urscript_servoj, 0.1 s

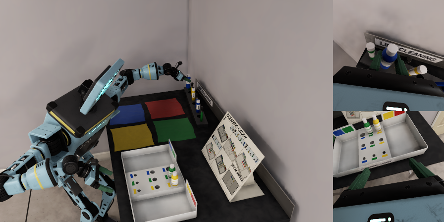R joints 128 87 -82 136 -91 50 -166, 468 -272 153, 61 48 -64, 62 -78 0, 110. L joints 115 111 -79 74 -105 42 -161, 325 909 146, 54 62 -57, 75 -66 -1, 35. Torso joints 340. Base. Camera 1242 -1085 1216, -42 74 -53, 88 48 -2
servoj([2.2301, 1.5152, -1.4398, 2.3656, -1.5935, 0.8688, -2.8930]) # right
rq_move(0) # right
servoj([2.0122, 1.9371, -1.3867, 1.2976, -1.8352, 0.7263, -2.8087]) # left
rq_move(175) # left
set_torso([0.340])
set_base([0.000, 0.000, 0.0000])

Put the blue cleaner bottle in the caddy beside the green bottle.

servoj([2.2307, 1.5143, -1.4393, 2.3644, -1.5926, 0.8698, -2.8936]) # right
servoj([2.0300, 2.0232, -1.3509, 1.4573, -1.8741, 0.7936, -2.7529]) # left
rq_move(255) # left
set_base([0.000, 0.000, 0.0001])
